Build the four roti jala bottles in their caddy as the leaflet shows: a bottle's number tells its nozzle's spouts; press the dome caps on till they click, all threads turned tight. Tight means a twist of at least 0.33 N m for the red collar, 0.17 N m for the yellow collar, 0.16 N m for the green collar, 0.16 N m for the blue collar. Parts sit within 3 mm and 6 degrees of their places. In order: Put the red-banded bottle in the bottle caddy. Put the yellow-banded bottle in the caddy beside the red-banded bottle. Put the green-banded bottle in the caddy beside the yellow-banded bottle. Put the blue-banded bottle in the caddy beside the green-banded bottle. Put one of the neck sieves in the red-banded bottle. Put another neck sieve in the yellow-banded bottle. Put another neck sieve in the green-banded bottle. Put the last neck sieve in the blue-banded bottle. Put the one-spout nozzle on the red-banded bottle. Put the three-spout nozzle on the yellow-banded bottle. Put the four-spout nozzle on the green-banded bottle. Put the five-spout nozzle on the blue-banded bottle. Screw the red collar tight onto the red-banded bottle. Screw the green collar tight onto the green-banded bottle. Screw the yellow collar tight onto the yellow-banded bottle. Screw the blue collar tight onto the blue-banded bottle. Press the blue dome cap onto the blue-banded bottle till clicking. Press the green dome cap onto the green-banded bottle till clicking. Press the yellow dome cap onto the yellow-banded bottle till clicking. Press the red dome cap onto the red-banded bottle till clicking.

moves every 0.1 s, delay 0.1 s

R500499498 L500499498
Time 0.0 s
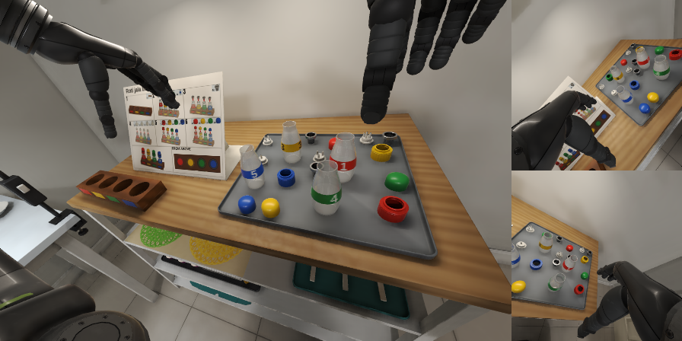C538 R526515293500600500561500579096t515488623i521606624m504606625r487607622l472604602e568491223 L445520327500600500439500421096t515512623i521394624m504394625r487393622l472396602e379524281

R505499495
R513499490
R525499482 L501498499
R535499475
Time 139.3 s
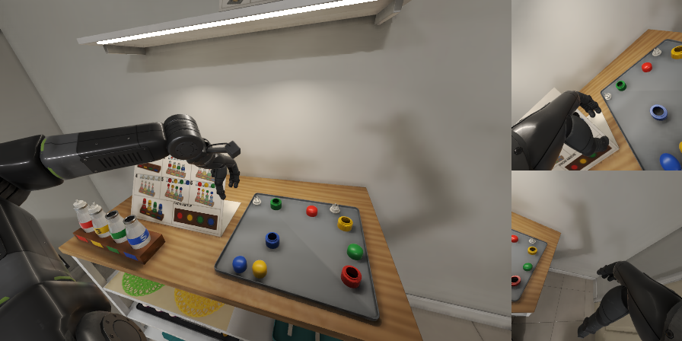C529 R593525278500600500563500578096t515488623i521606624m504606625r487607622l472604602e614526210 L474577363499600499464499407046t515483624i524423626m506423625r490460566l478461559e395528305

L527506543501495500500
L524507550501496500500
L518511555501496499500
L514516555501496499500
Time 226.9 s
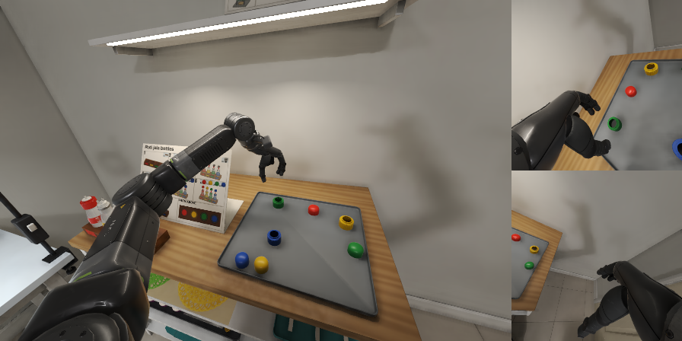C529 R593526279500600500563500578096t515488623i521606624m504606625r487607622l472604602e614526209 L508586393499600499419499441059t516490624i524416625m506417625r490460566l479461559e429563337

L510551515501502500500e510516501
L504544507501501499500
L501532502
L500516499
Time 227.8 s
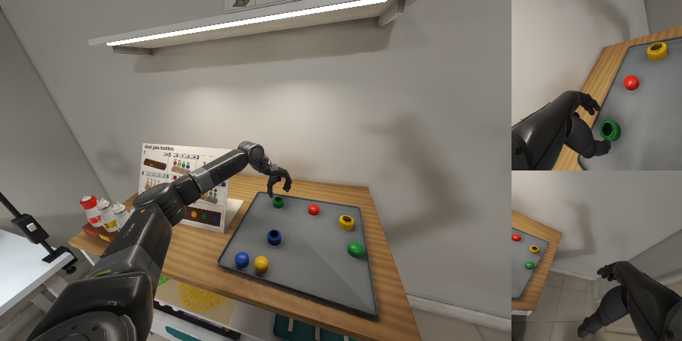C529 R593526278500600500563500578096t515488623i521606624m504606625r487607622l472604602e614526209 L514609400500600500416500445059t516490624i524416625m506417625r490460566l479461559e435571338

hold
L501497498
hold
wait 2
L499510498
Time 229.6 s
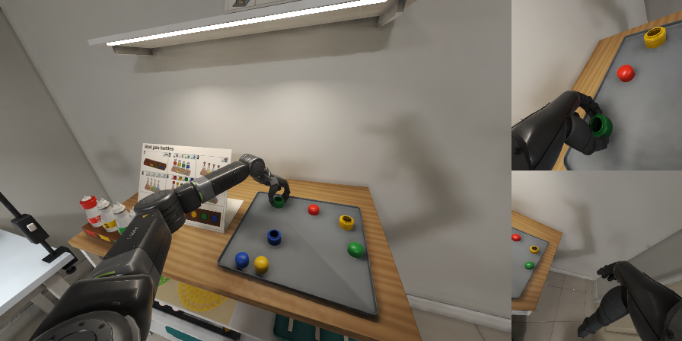C529 R593526278500600500563500578096t515488623i521606624m504606625r487607622l472604602e614526209 L513620400500600501416500445040t515482625i524428626m506427626r490460566l479461559e434575337

Lt502476494i499507497m500508496r500500497l500500497
Lt503471492i498509497m500510496
Lt502479495i499509498m500509497r500500497l501499497
Lm500510497r500500497
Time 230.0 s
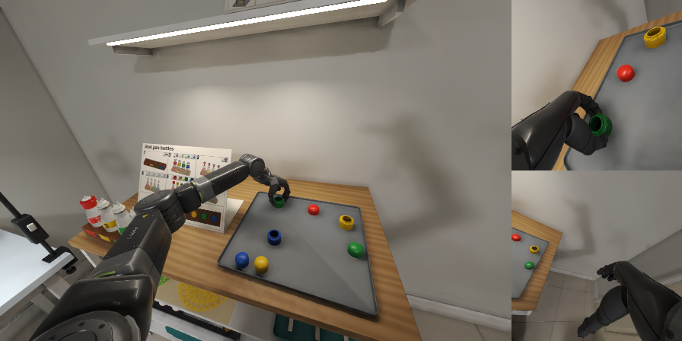C529 R593526278500600500563500578096t515488623i521606624m504606625r487607622l472604602e614526209 L513620400500600501416500445038t516479624i524427625m506426625r490460563l479461556e434575337

Lt501481495i499510498r500500497l501499498
Lt501480495r500500497l500500498
hold
Lr500499497l500500498
L500492499
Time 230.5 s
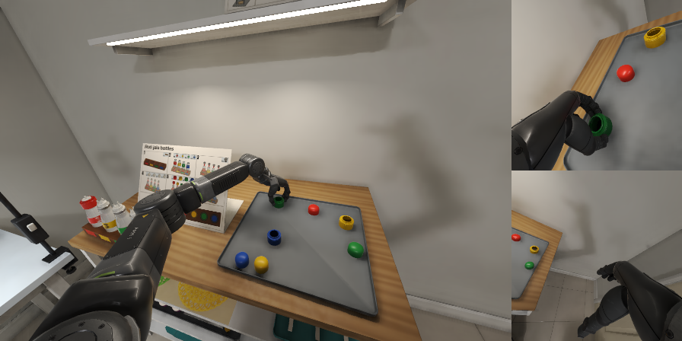C529 R593526278500600500563500578096t515488623i521606624m504606625r487607622l472604602e614526209 L513620400500600501416500445038t515480624i524427625m506426625r490460559l479460553e434575337

L500481499
L498466495500499500500r499499499l500499499
L493454489500497500500
L485450480500493500500
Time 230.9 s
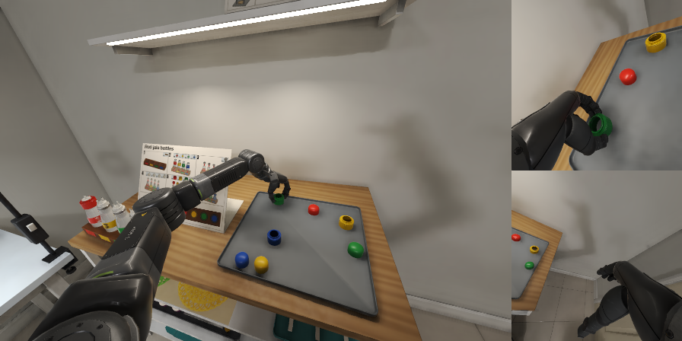C529 R593526278500600500563500578096t515488623i521606624m504606625r487607622l472604602e614526209 L513615400500600500417500445038t515480624i524427625m506426625r490459557l479459552e433573337

L476457469500488500500t501479495m500511497r500499499e465481490
L469466460500485500500t501475493i498512497m499512496e457481485
L465473454500483500500t502472492i498514497m499514495r500498499
L463477453499482500500t502471491m500515495
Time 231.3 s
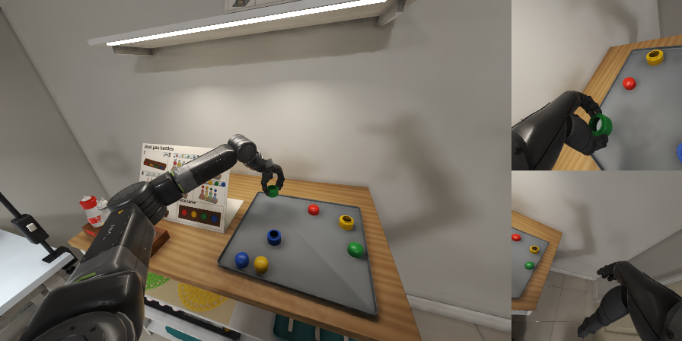C529 R593526278500600500563500578096t515488623i521606624m504606625r487607622l472604602e614526209 L505598390500600501425501434038t515480624i524427625m506426625r490458556l478459551e421566334

L461478455499482500500
L458479459499481500500
L454479462499481501500
L450480468499480501500
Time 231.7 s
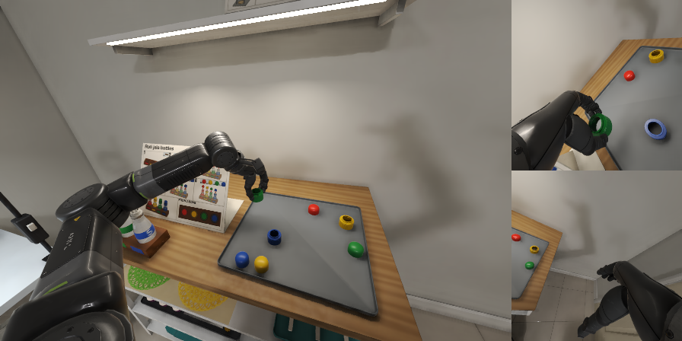C529 R593525278500600500563500578096t515488623i521606624m504606625r487607622l472604602e614526210 L491590373500600501442501418037t515479624i524427625m507426625r490457556l478459551e405561324

L446481474499480501500
L443482480499480500500
L441483486499480500500
L440484492499480500500
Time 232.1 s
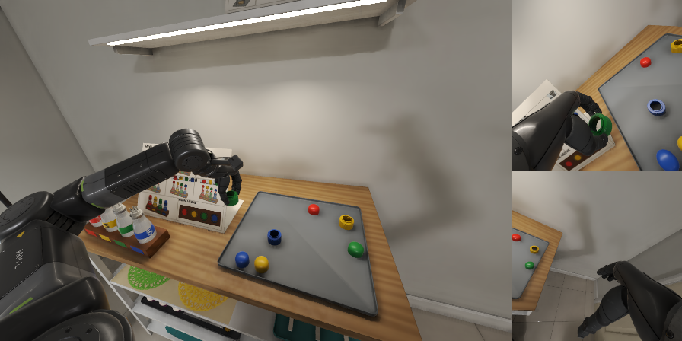C529 R593526279500600500563500578096t515488623i521606624m504606625r487607622l472604602e615526210 L471583363500600501466501406037t515479624i524427625m507426625r490457556l478459551e392556311

L439486497499481501500
L439487501500481501500e479496462
L440488503500482501500e484499467
L440488503500481500500
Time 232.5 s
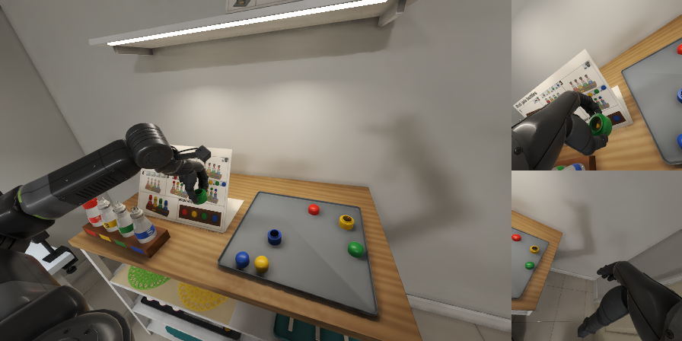C529 R593525279500600500563500578096t515488623i521606624m504606625r487607622l472604602e615526210 L448578361500600500491500400037t515479624i524427625m507426625r490457556l478459551e382553295

L439488503500481500500
L439487503500481501500
L439487504500482501500
L439488504500482501500
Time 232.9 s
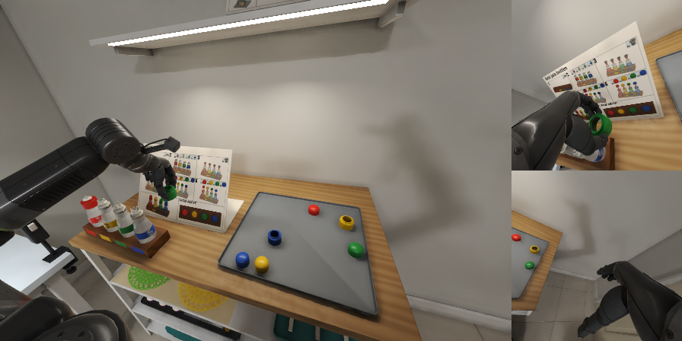C529 R593526279500600500563500578096t515488623i521606624m504606625r487607622l472604602e615526210 L425574362500600500516500401037t515479624i524427625m507426625r490457556l478459551e378553284

L439488504500481500500
L440488504500481501500e497498487
L440488504500482501500e499498493
L444497504500483501500e499498493
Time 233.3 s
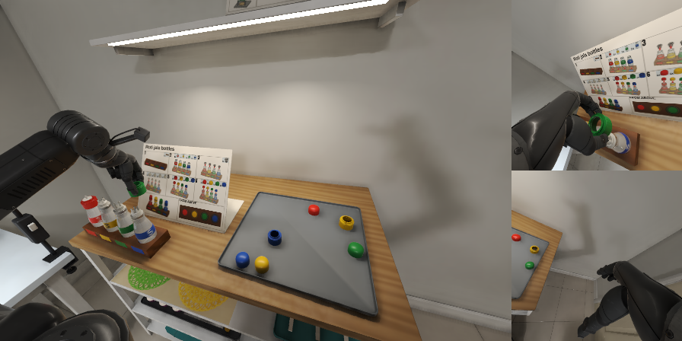C529 R593526279500600500563500578096t515488623i521606624m504606625r487607622l472604602e615526210 L401570364500600500539500408037t515479624i524427625m507426625r490457556l478459551e376551277

L451511503500485500500e498500490
L465523502500489501500e498502490
L481527500500494501500
L495521500
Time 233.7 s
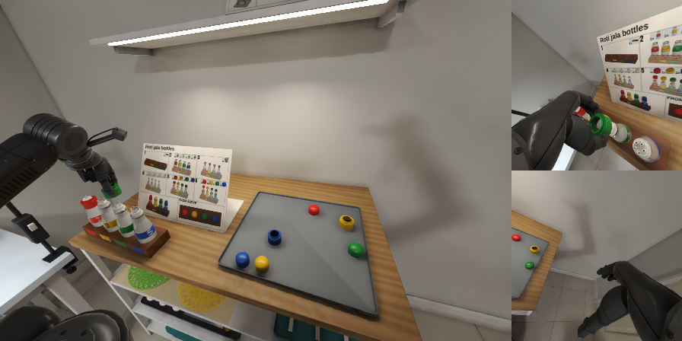C529 R593526278500600500563500578096t515488623i521606624m504606625r487607622l472604602e615526210 L382573365500600499557499418037t515479624i524427625m507426625r490457556l478459551e376551273

hold
L502502500
hold
hold
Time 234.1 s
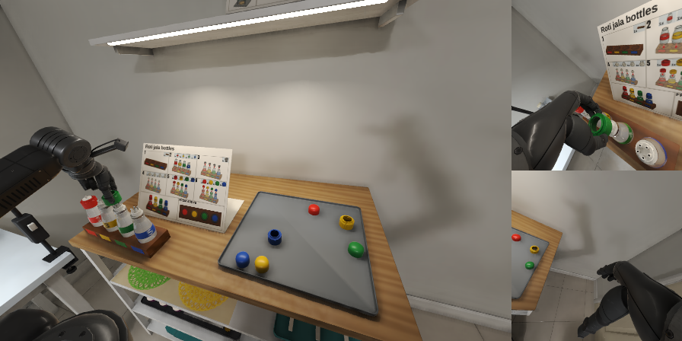C529 R593525278500600500563500578096t515488623i521606624m504606625r487607622l472604602e615526210 L380578365499600499558500419037t515479624i524427625m507426625r490457556l478459551e375551271

hold
hold
L503499501
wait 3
L499506504494499495500
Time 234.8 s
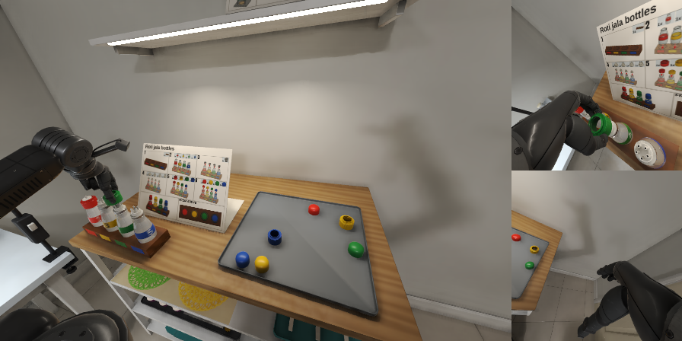C529 R593525278500600500563500578096t515488623i521606624m504606625r487607622l472604602e615526210 L380579365499600499558500418037t515479624i524427625m507426625r490457556l478459551e375551272

L498513507488499491500
L496517509485500488500
L497516508486500490500
L499511504491500493500
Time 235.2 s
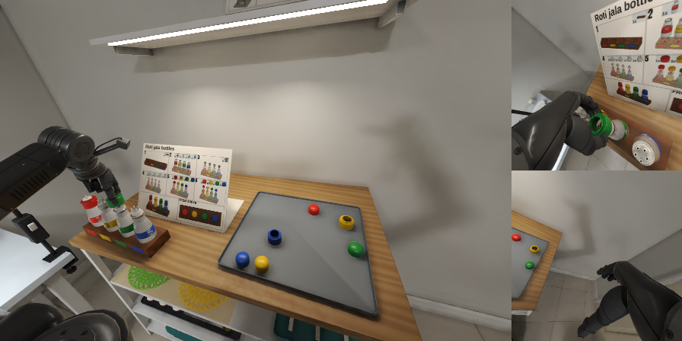C529 R593525278500600500563500578096t515488623i521606624m504606625r487607622l472604602e615526210 L380583367509599488558485420037t515479624i524427625m507426625r490457556l478459551e376551278

L501506500
L503501495
L504499493501500501500
L505499494504500503500
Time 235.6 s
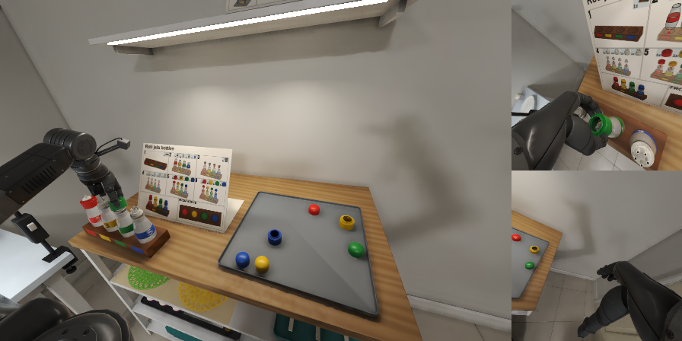C529 R593525278500600500563500578096t515488623i521606624m504606625r487607622l472604602e615526209 L380586367515597480556475421037t515479624i524427625m507426625r490457556l478459551e377551281

L504500495508500506500
L504500495512500508500
L504501494514500510500
L505502494516500511500e495505473
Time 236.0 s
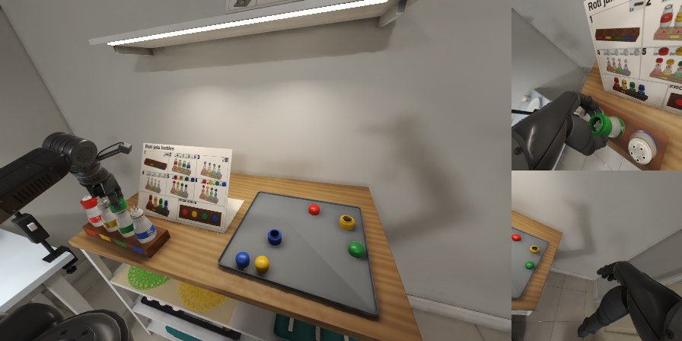C529 R593526278500600500563500578096t515488623i521606624m504606625r487607622l472604602e615526210 L381587366509599488558485420037t515479624i524427625m507426625r490457556l478459551e376551275

L505503494516500511500e496507474
L505503495515500509500
L503503497511500508500
L501502501507500505500
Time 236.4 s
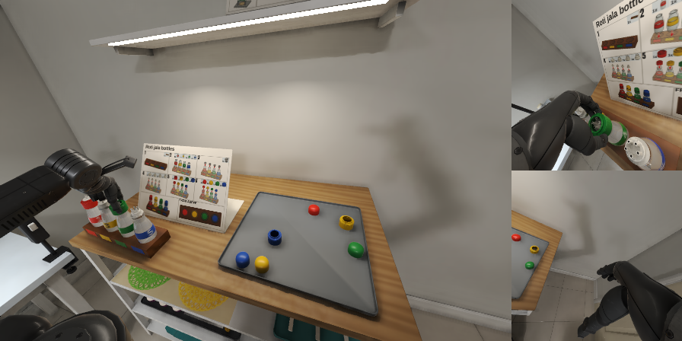C529 R593526279500600500563500578096t515488623i521606624m504606625r487607622l472604602e615526210 L381588364495600508558510419037t515479624i524427625m507426625r490457556l478459551e374553266

L498500505502500501500
L497500506497500497500
L498500506492500495500
L499502504490500493500
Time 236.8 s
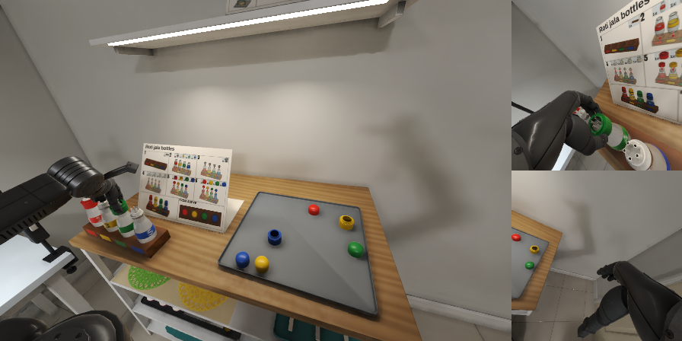C529 R593526279500600500563500578096t515488623i521606624m504606625r487607622l472604602e615526210 L381589366492599513558515420037t515479624i524427625m507426625r490457556l478459551e374554265

L500503502490500493500
L500504500493500495500
L502505499
hold
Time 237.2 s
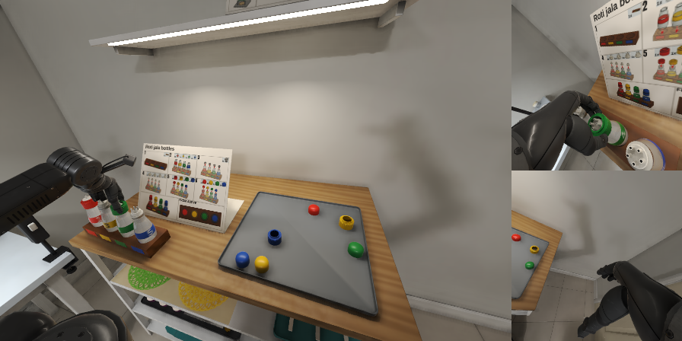C529 R593526279500600500563500578096t515488623i521606624m504606625r487607622l472604602e615526210 L380590366500600501558501419037t515479624i523428625m507426624r490457556l478459551e375553270

L502503499
hold
L501501499
hold
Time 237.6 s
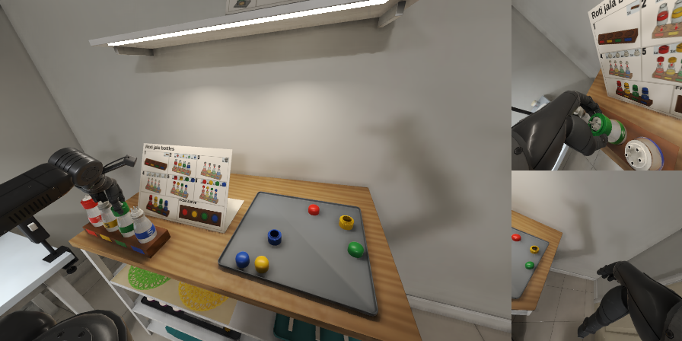C529 R593526279500600500563500578096t515488623i521606624m504606625r487607622l472604602e615526210 L381591366501600500558500419037t515479624i524427625m507426624r490457556l478459551e375553270

L501502499
L501504500
L501505500500511500500
L502506500500530500500
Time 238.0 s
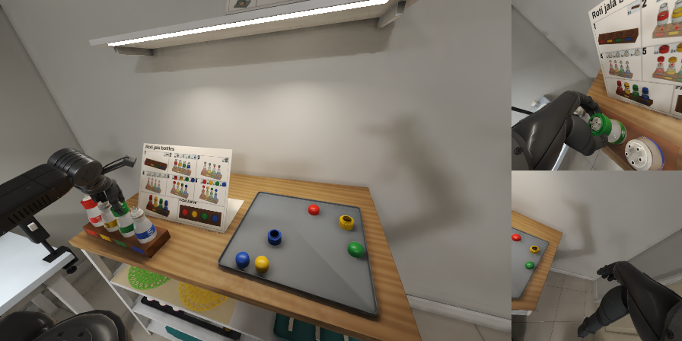C529 R593526279500600500563500578096t515488623i521606624m504606625r487607622l472604602e615526210 L380591366501600501558500419037t515479624i524428625m507426624r490457556l478459551e375553270

L501506499499547500500
L501505500500553500500
L501505501500554500500
L501505501500554500500
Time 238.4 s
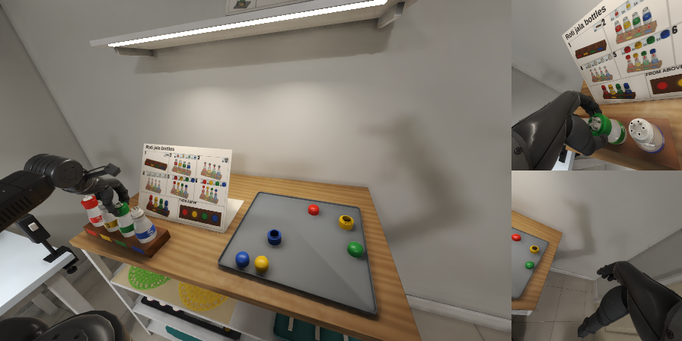C529 R593526279500600500563500578096t515488623i521606624m504606625r487607622l472604602e615526211 L380591366501600500513500401037t515479624i523428625m507426624r490457556l478459551e374555266

L501505501500556500500
L501505501500558500500
L501505501500559500500
L501505501500559500500
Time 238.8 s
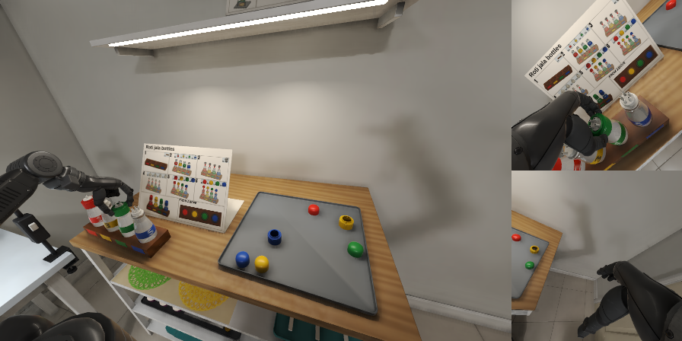C529 R593526279500600500563500578096t515488623i521606624m504606625r487607622l472604602e615526211 L380591366501600500445500416037t515480624i523428625m507427624r490457556l478459551e375561275

L502504501500554500500
L502499501500536500500
L502496501499511500500
L501496501499479500500
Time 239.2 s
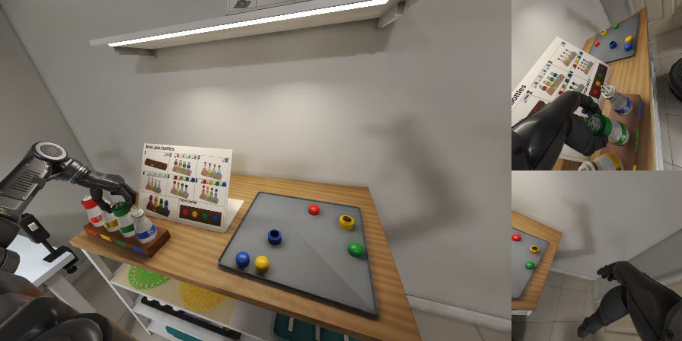C529 R593526279500600500563500578096t515488623i521606624m504606625r487607622l472604602e615526210 L380591366501600500405501468037t515480624i523428625m507427624r490457556l478459551e380560292

L501497500500454501500
L501497498501441500500
L502498498501438500500e487499443
L502498499501442500500
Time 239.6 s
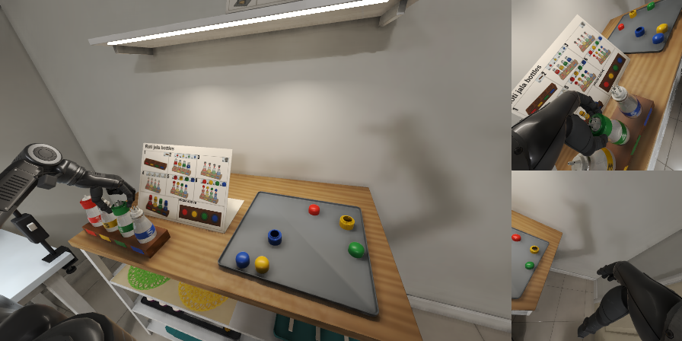C529 R594525278500600500563500578096t515488623i521606624m504606625r487607622l472604602e615526209 L380590366500600499429499430037t515480624i524428625m507426625r490457556l478459551e377560279

L502499500501445500500
L501498501501447500500e498477477
L502498500501447500500
L502498500501448500500
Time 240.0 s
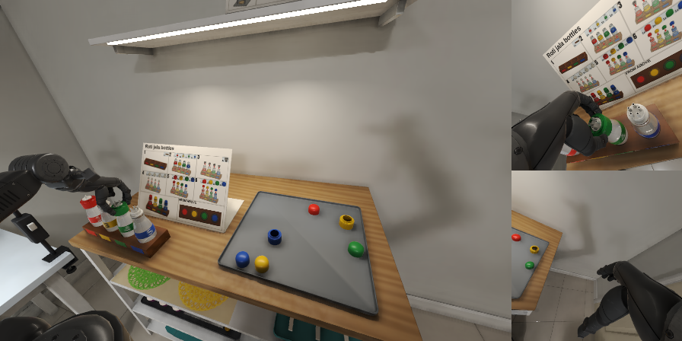C529 R593525278500600500563500578096t515488623i521606624m504606625r487607622l472604602e615526210 L380590366500600499495499400037t515480624i524428625m507426625r490457556l478459551e374554265

L501499500500446500500e504479514
L501499501500444500500
L501498501500441500500
L502500501500443501500t504471492i499513497m498515495
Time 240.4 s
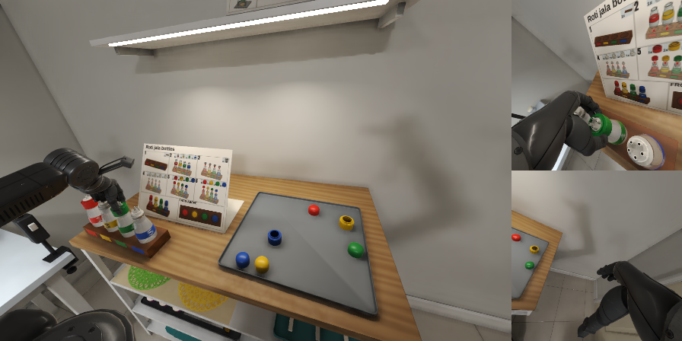C529 R594526279500600500563500578096t515488623i521606624m504606625r487607622l472604602e615526210 L381590366501600500560500420037t515480624i524428625m507426625r490457556l478459551e376546269

L502504500500462501500
L502508499500488500500
L500506498499521500500e495504482
L501506499498545499500e491510465
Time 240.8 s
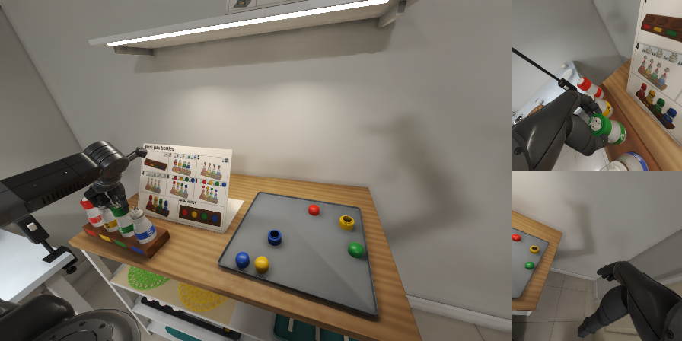C529 R593526279500600500563500578096t515488623i521606624m504606625r487607622l472604602e615526210 L381591366499600502592501460037t515479624i524428625m505427624r490457556l478459551e378544280

L501506499498558499500t502471491m501513496e491515460
L501505500499559499500e493517465
L501505500500556500500e495518475
L501505501500554500500t500471491e497516487
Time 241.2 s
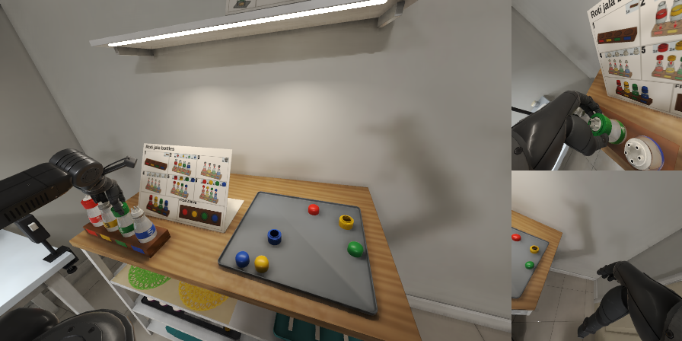C529 R593525279500600500563500578096t515488623i521606624m504606625r487607622l472604602e615526211 L380591366500600500550500414037t517479624i524428625m505427624r490457556l478459551e375548268

L501505501500552499500
L500505501500551499500
L501505501500551499500
L501505502500556500500
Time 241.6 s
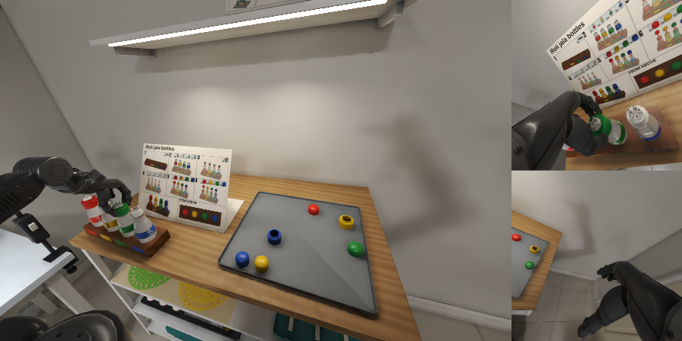C529 R593526279500600500563500578096t515488623i521606624m504606625r487607622l472604602e615526211 L380591366500600500485500401037t516480624i524428625m505427624r490457556l478459551e374554266

L501505502500560500500
L501505502500564499500
L501504502500561499500
L502500502500544499500
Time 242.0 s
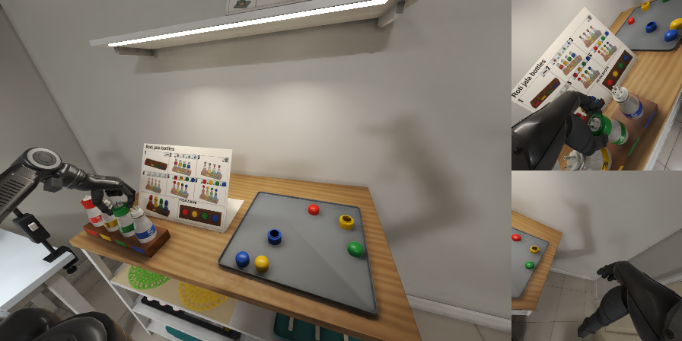C529 R593525279500600500563500578096t515488623i521606624m504606625r487607622l472604602e615526211 L380591366500600500422500437037t516480624i524428625m505427624r490457556l478459551e377559282

L502496501500520499500
L502496501500486500500
L502496500500459500500
L502497498500442500500t501474493i499511497m500513496e482503443
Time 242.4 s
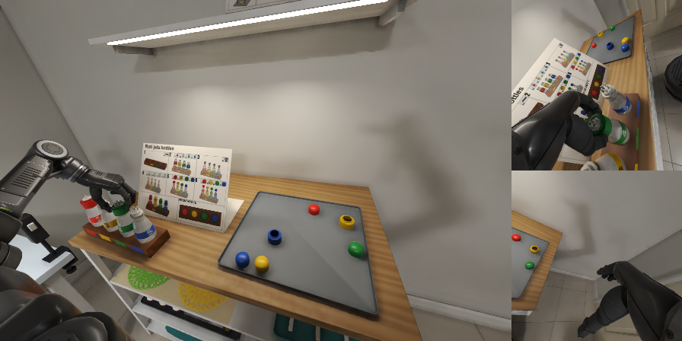C529 R593525278500600500563500578096t515488623i521606624m504606625r487607622l472604602e615526209 L380591366500600499407500464037t515479624i524428625m505426625r490457556l478459551e380558290

L502498498501438499500t502471492i499513497m500514496
L502498499502441499500
L501498500502444500500m500514495
L502498501501448500500m500515495e499475477
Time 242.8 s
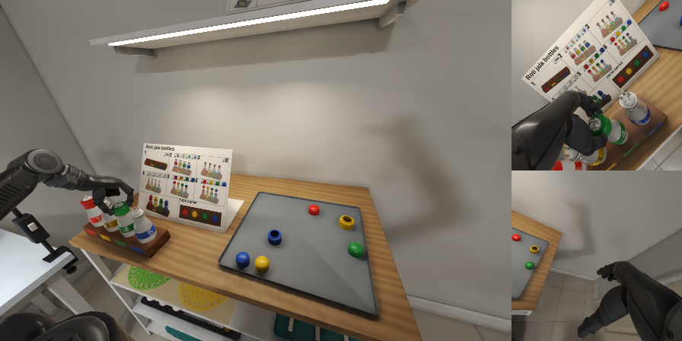C529 R594526278500600500563500578096t515488623i521606624m504606625r487607622l472604602e615526210 L381591366500600499458499409037t514479624i525428625m505426625r490457556l478459551e375557271

L502498501501449500500
L502498500501450499500
L501499500500448500500e505477511
L501499500500447500500
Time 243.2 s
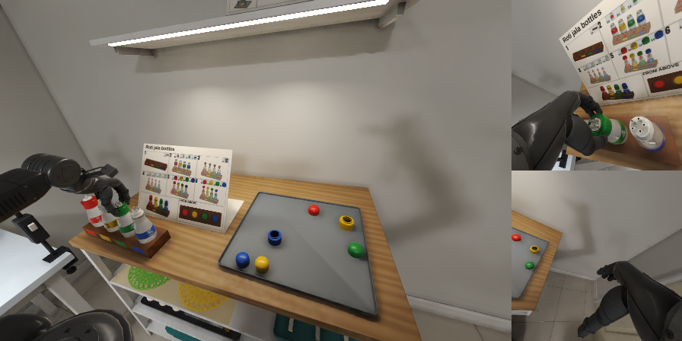C529 R594526279500600500563500578096t515488623i521606624m504606625r487607622l472604602e615526210 L381591366500600500524500403037t514479624i525428625m506426625r490457556l478459551e375547264

L502499501500444500500
L501498501500441500500
L501502501500453501500
L501507500
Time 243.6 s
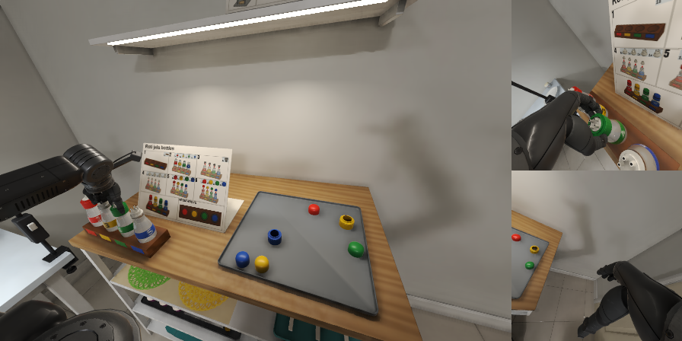C529 R593525278500600500563500578096t515488623i521606624m504606625r487607622l472604602e615526210 L381590366501600501582500442037t514479624i525428625m506426625r490457556l478459551e377541275

L501507499500509500500e497504494
L501506498499537499500e492504470
L501506499499553499500t504471491e491506460
L501506499499556499500e494505463
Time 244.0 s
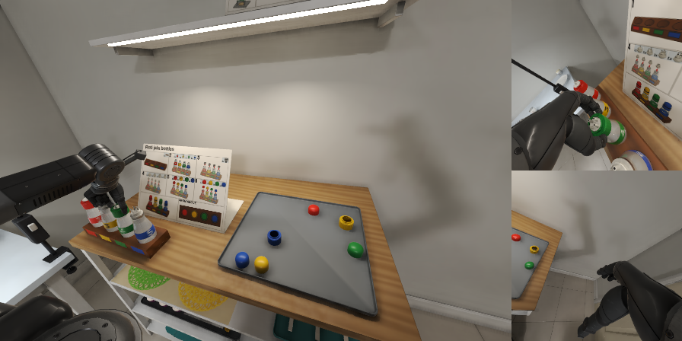C529 R593526279500600500563500578096t515488623i521606624m504606625r487607622l472604602e615526210 L380592366500600501583501444037t514479624i525428625m506426625r490457556l478459551e377542276

L501505500499554499500e495507471
L501505500500552500500e496513482
L501505501500550500500e495524492
L501505501500550499500
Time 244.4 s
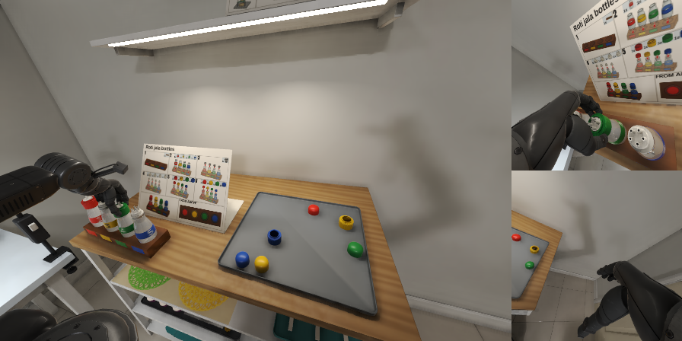C529 R593526279500600500563500578096t515488623i521606624m504606625r487607622l472604602e615526211 L380592366500600500528500404037t515479624i525428625m505426624r490457556l478459551e375544265

L501505501500550499500
L501505501500553499500
L501505501500557500500
L501505502499561500500i497514497
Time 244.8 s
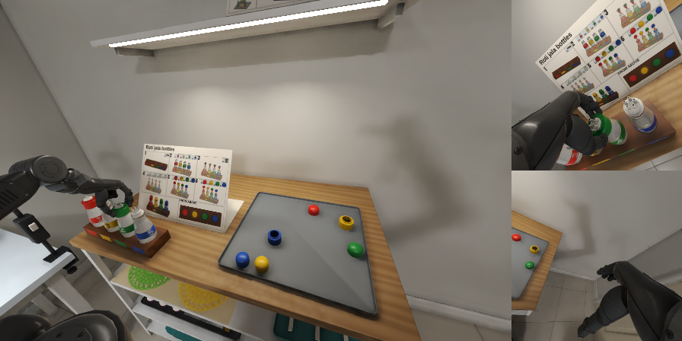C529 R593526279500600500563500578096t515488623i521606624m504606625r487607622l472604602e615526211 L380592366500600500465500406037t515479624i525428625m505426624r490457556l478459551e374554269

L501505502500563500500
L502505502500558499500
L502505501500537499500
hold
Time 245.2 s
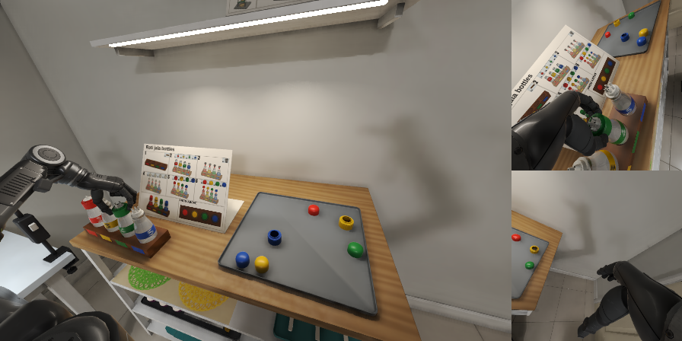C529 R593526279500600500563500578096t515488623i521606624m504606625r487607622l472604602e615526210 L380592366500600500409500458037t516480624i524428625m505427624r490457556l478459551e379558288

hold
hold
L501500502
L501496502500498499500
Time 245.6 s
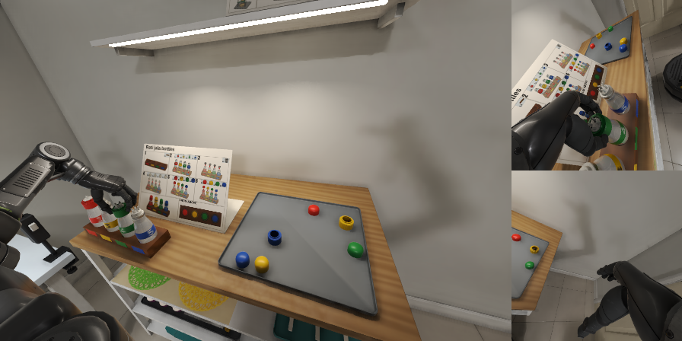C529 R593526279500600500563500578096t515488623i521606624m504606625r487607622l472604602e615526211 L380592366500600500405500470037t516480624i524428625m505427624r490457556l478459551e380558293

L502496502500479500500
L502497501501458500500
L502497498501444500500t501474493i498512497m500512496
L501498498501441499500t502471491i498514496m500514495
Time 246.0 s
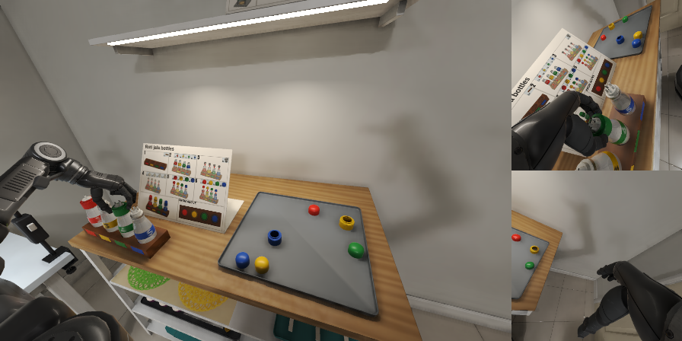C529 R593526279500600500563500578096t515488623i521606624m504606625r487607622l472604602e615526209 L381591366499600499415499448037t515480624i524428625m505427625r490457556l478459551e378557284

L502498499501443499500
L502498500501446500500
L502498501501448500500
L502498501501450500500
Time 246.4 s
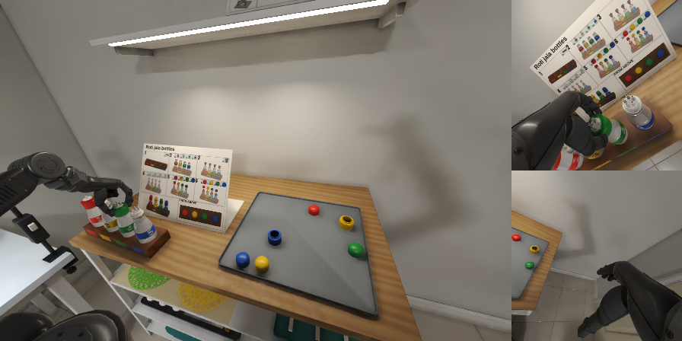C529 R594526278500600500563500578096t515488623i521606624m504606625r487607622l472604602e615526210 L381591366500600499473499404037t515480624i523428625m505427625r490457556l478459551e375551267

L502499500501451500500e506470498
L502499500501451500500e503490509
L501498501501448500500e502499520
L501498501501445500500
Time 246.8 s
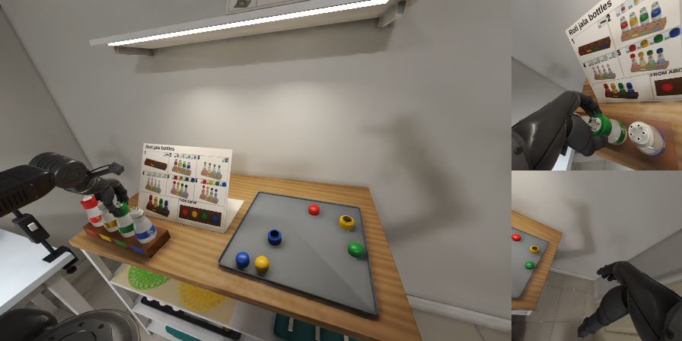C529 R593526279500600500563500578096t515488623i521606624m504606625r487607622l472604602e615526210 L381591366500600500536500407037t515480624i523428625m505427624r490457556l478459551e376540265

L501499500500444500500
L501503500500459500500
L501507500499482500500
L501507499499515500500e496509490
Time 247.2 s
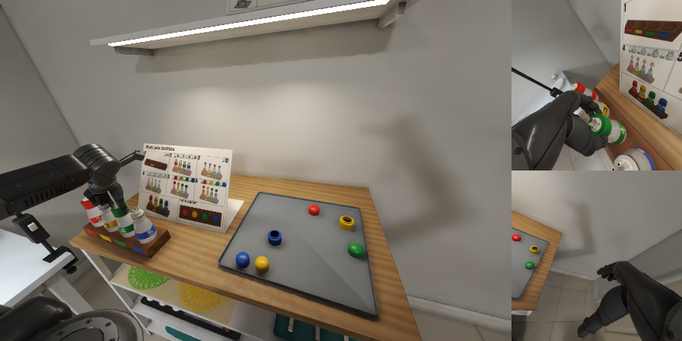C529 R593526279500600500563500578096t515488623i521606624m504606625r487607622l472604602e615526210 L381591366500600501586500449037t515480624i523428625m505427624r490457556l478459551e378539277

L501506499499542500500e492512471
L501505499499555500500e491514463
L501505499499555500500e493514469
L501505500499551499500e495518479
